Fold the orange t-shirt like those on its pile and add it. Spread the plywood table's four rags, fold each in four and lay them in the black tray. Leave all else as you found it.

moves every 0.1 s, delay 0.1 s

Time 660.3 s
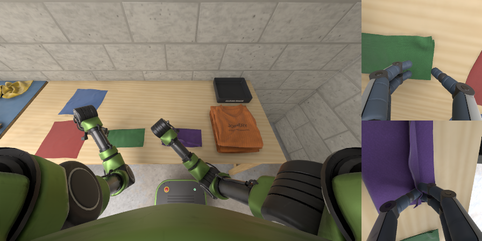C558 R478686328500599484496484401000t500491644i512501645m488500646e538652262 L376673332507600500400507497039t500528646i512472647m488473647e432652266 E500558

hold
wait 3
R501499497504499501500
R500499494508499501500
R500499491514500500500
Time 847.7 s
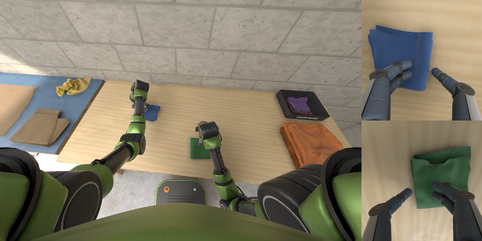C558 R534682329500600494499494400039t500471646i512527647m488527646e558655237 L429683390506600499402506518039t500529646i512472647m488473647e445636302 E500558

R501514499 L501511499
R501515499 L501512499
R501513499 L500510499
R500510499 L500508499
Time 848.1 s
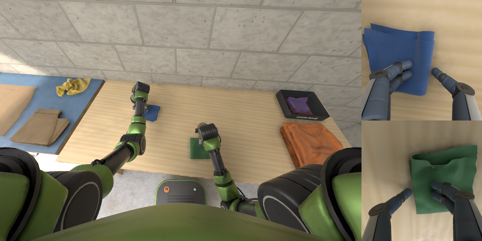C558 R534686329500600494499494400039t500471646i512527647m488527646e559655236 L429686391506600499402506518039t500529646i512472647m488473647e445637302 E500558

R500506499 L500505499
hold
Rt500499500
Li500500499
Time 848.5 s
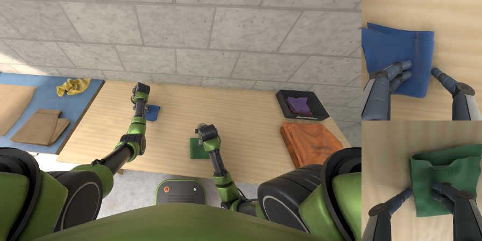C558 R534688329500600495499495400039t500472646i512528647m488528646e559655235 L429688391505600499402505518039t500528646i512472647m488473647e445637302 E500558

hold
Rt500499500
Rt500501500 Lt500499500
R500502498t500504499i500497499m500497499 L501502499t500496499i500503500m500503500
R500502497t500508498i500494499m500494499 L502502499t500492498i500506499m500506499
Rt500512497i500491498m500491498 L503502498t500488497i500508499m500509498
R500502497t500508498i500493499m500494499 L503502498t500488497i500510498m500510498
R500501497499500500500t500509498i500491499m500492499 L502501498t500490497i500509498m500509498
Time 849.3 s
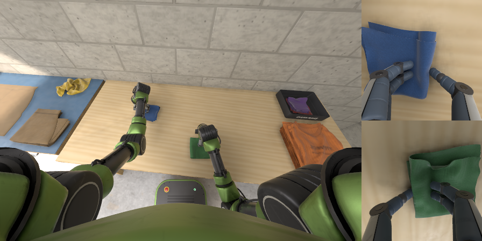C558 R534688329500600494499494400029t500478644i512524645m488524645e559655235 L429688391506600499402506518028t500522644i512476646m488477646e445637302 E500558

R500501497t500507499i500493499m500493499 L502501499t500493498i500508498m500508498
R500501497t500506499i500493499m500493499 L502500499500500499500i500505499m500506499
R500501497t500505499i500494499m500494499 L503500499t500496500i500504500
R500501497t500504499i500495499m500495499 L503500498t500498500
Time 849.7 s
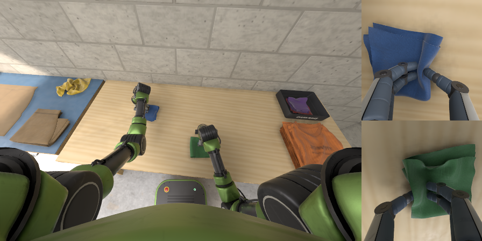C558 R534688328500600493499493400012t500487642i512516644m488516644e559655235 L430688391506600499402506518010t500512641i512485644m488485644e445637302 E500558

R500501497499500500500i500495500m500495500 L503500498t500497500i500503500m500503500
R500501497t500503500 L503500498500500499500i500503500
R500500497i500497500m500496500 L503500499t500496499i500503500m500503500
R500501497499500500500t500503500i500496500 L503501499t500495498i500504499m500504499
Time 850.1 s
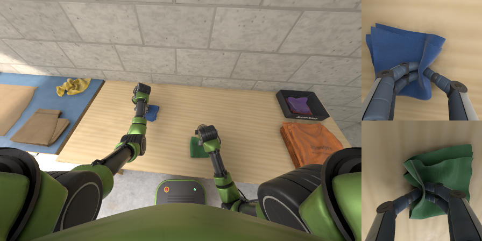C558 R534688327500600493499493400005t500490641i512512644m488512644e559655234 L431688390507600499402507518007t500511642i512487644m488488644e445637301 E500558

R500501496t500504499i500496499m500496499 L503501499499500499500t500494498i500504499m500504499
R500501496499500500500i500496499m500496499 Li500505499m500504499
R500501496498500500500t500504499i500496499m500496499 L503501499500500498500
R500501496t500505499i500496499m500496499 L503501499500500498500t500495499m500504499
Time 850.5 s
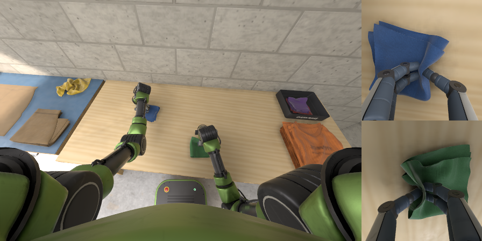C558 R534688326500600492499492400002t500491642i512510644m488510644e559655234 L431688390508600499402508518004t500510642i512488644m488490644e445637302 E500558

R500501496498500500500i500496499m500496499 L503501498
R500501496498500500500i500495499m500495499 L503501498500500498500t500494498i500505499
R500501496498500500500t500506498 L503501498499500498500m500504499
R500502496498500500500 L503501498499500498500t500494498
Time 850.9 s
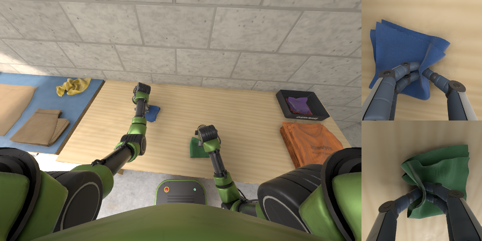C558 R534688325500600490499490401001t500492642i512510645m488510644e559655235 L432688390510600499402510518003t500509642i512489645m488490644e445637302 E500558

Ri500494498m500494498 L503501499
R501502496 L503501499500500499500m500505499
R501502496499500500500 Lt500494498i500505498
hold
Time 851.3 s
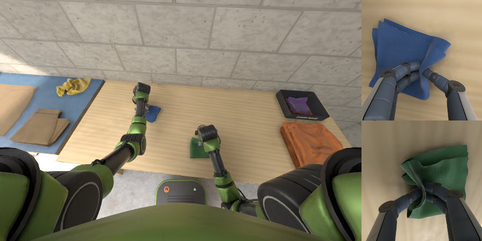C558 R534688325500599489499489401001t500492643i512509645m488509645e559655235 L433688390511599498402512518002t500509642i512489645m488490644e445637302 E500558

L502501498i500506498
Lt500493498m500505498
hold
hold
Lm500506498
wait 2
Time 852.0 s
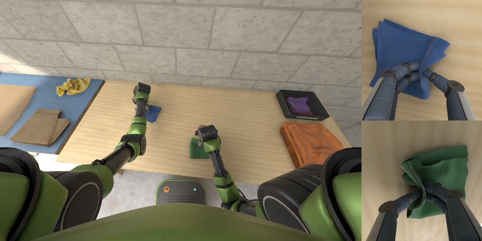C558 R534688324500599488499488401001t500492643i512509645m488509645e559655235 L433688390512599498402512518001t500508643i512489645m488491645e445637302 E500558

R500499498501500500500 L501499499t500493497i500507498
R500495497502500500500 L502495499501500501500
R500490496505500500500 L503490498501501503500
R500485496506501500500 L504485498502501504500
R500482495508501500500 L504482497503501505500m500507498
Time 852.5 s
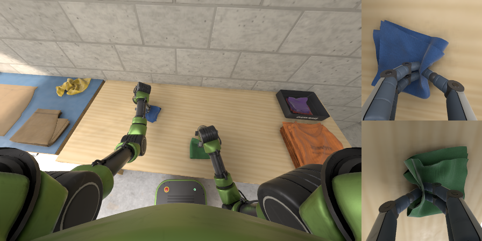C558 R534686324500600491499491400001t500492643i512509645m488509645e560655233 L434686389510599499402510518000t500508643i512490645m488491645e446637301 E500558

R500480495508501500500 L504481497503501505500
R500480495508500499500 L504480498503501506500
R500481496508500500500 L504480498502502506500t500493497
R500483497507500500500t500507497 L504483499502502505500
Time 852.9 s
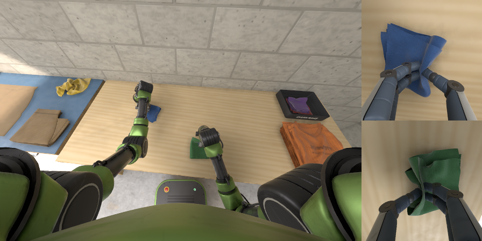C558 R534681323500600499498499400001t500492643i512509645m488509645e562654230 L435681389505600502402504520000t500508643i512490645m488491645e447638300 E500558

R500487497505500500500 L503487498
L502491499501500502500
R500496498
hold
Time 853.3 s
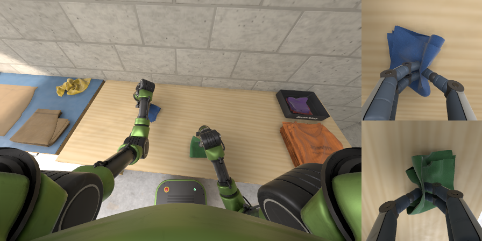C558 R534677322500600505498505400001t500492643i512509645m488509645e563654227 L436677389501600503402500521000t500508643i512490645m488491645e448639299 E500558

L500499499
R500499499
hold
R500499499501500500500t500509496i500492497m500492497 L500498499500501500500t500490496i500508497m500508497
R500495499502500500500t500512495i500490496m500490496 L502494499501502500500t500487494i500511495m500511495
R500491499503500500500t500513494i500489496 L505489498502505501500
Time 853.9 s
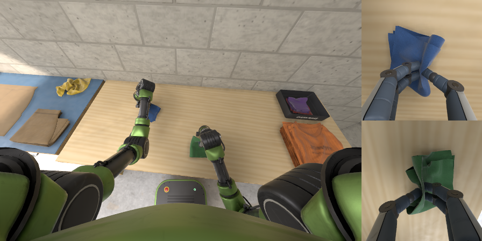C558 R534676322500600505498505400000t500492643i512509645m488509645e563654227 L436676389501600503402500521000t500507643i512490645m488491645e448639299 E500558

R501484499504501500500m500489496 L509482497503508501500i500512495
R501479499505501500500 L512476496504511501500t500487494
R502474500506501500500i500489495 L515472495505512501500
R501473501507501500500i500488495 L516470495505513501500
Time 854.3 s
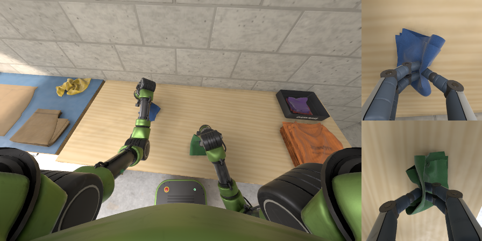C558 R534672322500600509498509400000t500492643i512509645m488509645e563654227 L439671388500600506404498530000t500507643i512490645m488491645e449640297 E500558

R501472502507501501500m500489495 L516470494505514502500
R501472503507501501500 L516470494505514502500
R501473504506501500500t500514493 L516472493505515502500
R501474506506501500500 L515473493505516502500m500512495
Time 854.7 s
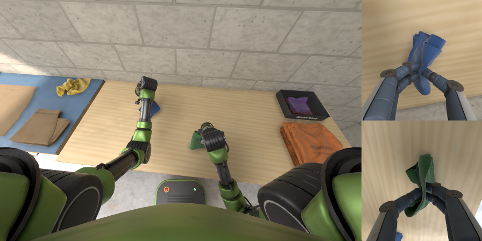C558 R534663323500599517496517401000t500492643i512509645m488509645e563654227 L444662387500599512410494543000t500507643i512490645m488491645e451642294 E500558

R501475510505500500500 L514476492504517503500
R501475514505500500500 L514477492504518503500
R502476519505500500500 L514478491504517503500
R502477522504501500500 L513478491504517503500
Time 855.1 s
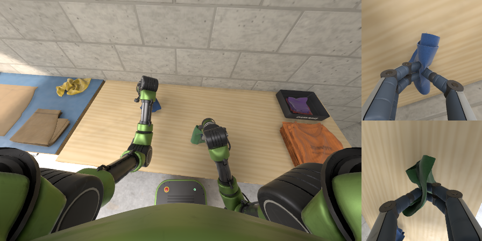C558 R535654328500597523496523403000t500492643i512509645m488509645e561655233 L449653385499598517421489560000t500507643i512491645m488491645e452644291 E500558

R502478524504501500500 L513480490503516503500
R503479526504501500500 L512480490503516503500
R503480526504501500500 L512482490503516503500
R503481527504500500500 L511483490503516503500
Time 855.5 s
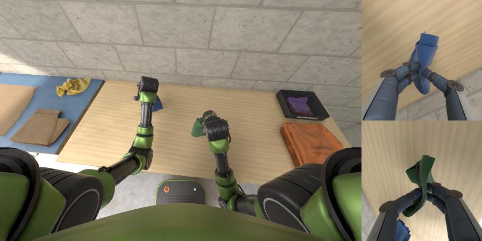C558 R535649335500596526495526404000t500492643i512509645m488509645e558656241 L452648383499598520432485571000t500507643i512491645m488491645e453645288 E500558

R503482528504500500500 L510484490503517503500
R502484529 L510485491503517503500
R503485530502501500500 L510486492502517504500
R503486531 L509487492502517504500
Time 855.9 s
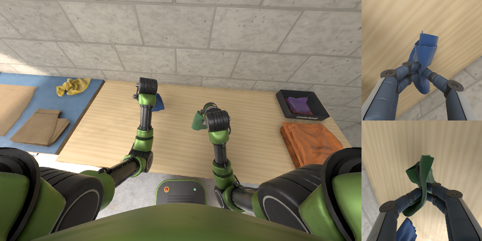C558 R536643344500595530495530405000t500492643i512509645m488509645e554656250 L456643380500597524446480582000t500507643i512491645m488491645e453646286 E500558

R503487531500500500500 L508488492501517504500
R503488531499500500500 L508488492501516504500
R502489532 L508489493501516504500
R502489532499500500500 L507490493501515504500
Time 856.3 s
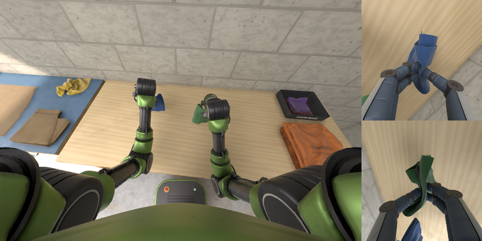C558 R537639354500596529495529405000t500492643i512509645m488509645e551654262 L458640378500597525463477590000t500507643i512491645m488491645e453647284 E500558

R502490532499500500500 L506491494501515504500
R502491532499500500500 L506491494500515503500
R503492533499500500500 L505492495500515503500
R503493532499500500500 L505493495500514503500
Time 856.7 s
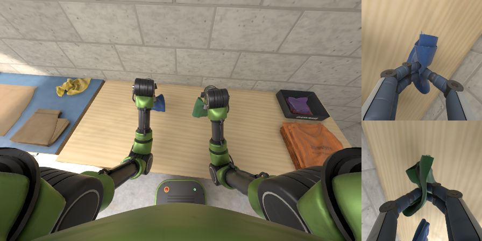C558 R538637364500596528495528404000t500492643i512509645m488509645e550651273 L460637376500597525479475595000t500507643i512491645m488491645e453647284 E500558

R502495528499500500500 L504495495501512503500
R502496522 L503496496501509502500
R501497513 L502497497501506501500
R501498506 L501498498500503501500
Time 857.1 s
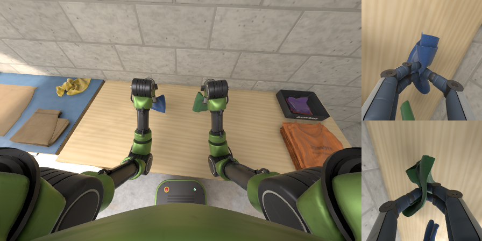C558 R539635373500596526495526404000t500492643i512509645m488509645e549648281 L461636375500597526492474596000t500507643i512491645m488491645e452647283 E500558

hold
hold
hold
hold
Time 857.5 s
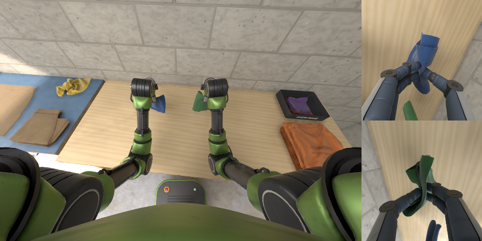C558 R539635374500596526495526404000t500492643i512509645m488509645e549647283 L462635375500597526494474596000t500507643i512491645m488491645e452647283 E500558

hold
hold
hold
hold
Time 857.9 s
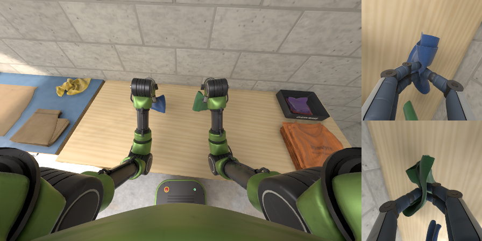C558 R539635374500596526495526404000t500492643i512509645m488509645e549647283 L462635375500597526494474596000t500507643i512491645m488491645e452647283 E500558

hold
B500498500
B501494500
B502488499
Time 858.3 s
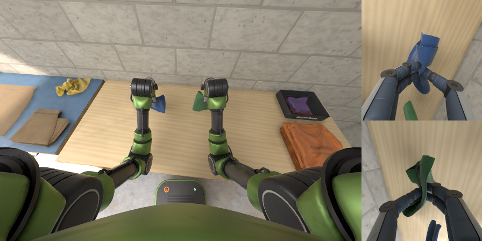C558 R539635374500596526495526404000t500492643i512509645m488509645e549647283 L462635375500597526494474596000t500507643i512491645m488491645e453647283 E500558

B504482498
B505475497
B506469497
L502499499 B506463497
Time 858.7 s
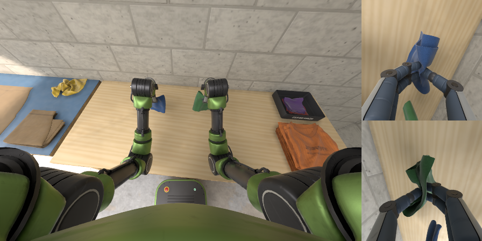C558 R539635374500596526495526404000t500492643i512509645m488509645e550647283 L462636375500597526494474596000t500507643i512491645m488491645e453647283 E500558

B507458496
B508453496
B509448495
B510443495
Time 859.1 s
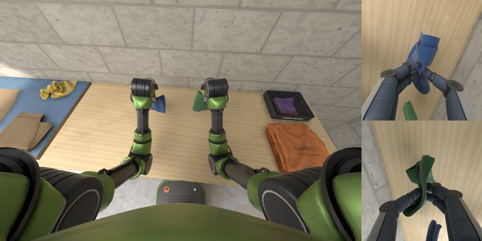C558 R539635374500596527495527404000t500492643i512509645m488509645e547647282 L462635375500597526494474596000t500507643i512491645m488491645e450647283 E500558

B511440494
B511437494
B511434494
B512431494
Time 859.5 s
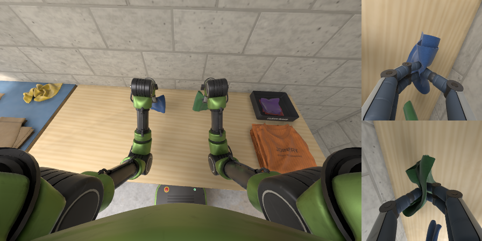C558 R539635374500596526495526404000t500492643i512509645m488509645e545647282 L462636375500597526494474596000t500507643i512491645m488491645e449647282 E500558

B513429493
B513428493
B512427493
B512427493
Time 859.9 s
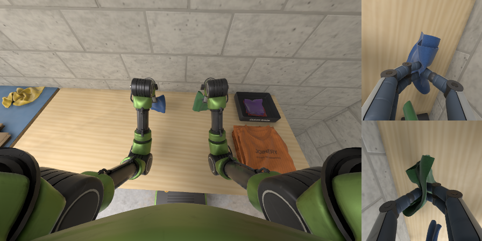C558 R539635374500596526495526404000t500492643i512509645m488509645e545647282 L462635375500597526494474596000t500507643i512491645m488491645e448647282 E500558

B513428493
B513429494
Lt500487494 B512430494
B511432494
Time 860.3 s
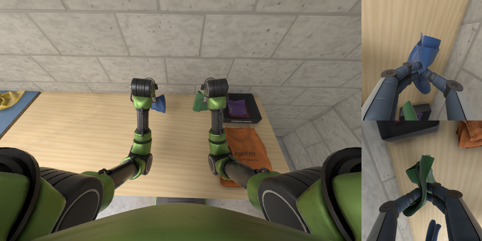C558 R539635374500596526495526404000t500492643i512509645m488509645e545647282 L462635375500597526494474596000t500506643i512492645m488492645e448647283 E500558

Li500511495 B511435494
B511439494
B510442494
B509446495
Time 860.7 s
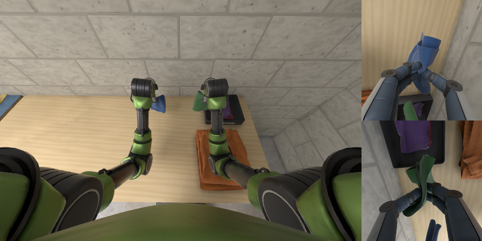C558 R539635374500596527495526404000t500492643i512509645m488509645e545647282 L461635375500597526494474596000t500506643i512491645m488491645e448647283 E500558

B509451496
B508456496
B507461496
B506467497
